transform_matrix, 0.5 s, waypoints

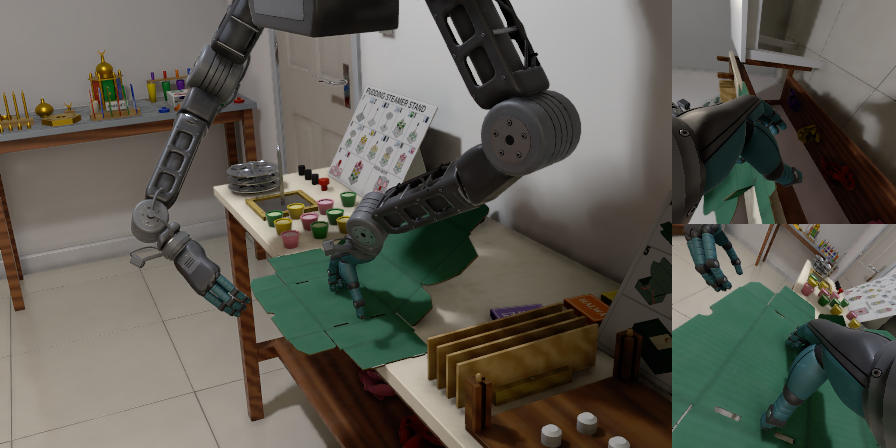R -4 -35 811, 0 2 -100, 5 100 2, 96, tips 14 -18 120, 21 109 122, 4 112 121, -12 112 118. L -190 130 786, 68 12 -73, -3 99 13, 70, tips 15 -4 124, 21 -89 125, 4 -89 125, -12 -90 122. Base. Camera -488 -1181 1427, 35 87 -35, 92 -40 -5
right matrix: -0.999 0.050 0.003 -0.004 0.050 0.999 0.016 -0.035 -0.003 0.016 -1.000 0.811; gripper: 0.096; thumb: 0.014 -0.018 0.120; index: 0.021 0.109 0.122; middle: 0.004 0.112 0.121; ring: -0.012 0.112 0.118
left matrix: -0.736 -0.033 0.676 -0.190 0.067 0.990 0.120 0.130 -0.674 0.134 -0.727 0.786; gripper: 0.070; thumb: 0.015 -0.004 0.124; index: 0.021 -0.089 0.125; middle: 0.004 -0.089 0.125; ring: -0.012 -0.090 0.122
base: 0.000 0.000 0.000

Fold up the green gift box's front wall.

right matrix: -0.999 0.052 0.004 -0.004 0.052 0.999 0.008 -0.036 -0.003 0.008 -1.000 0.804; thumb: 0.015 -0.004 0.124; index: 0.021 0.105 0.123; middle: 0.004 0.110 0.122; ring: -0.013 0.112 0.118
left matrix: -0.695 -0.033 0.718 -0.174 0.068 0.991 0.112 0.126 -0.716 0.126 -0.687 0.767
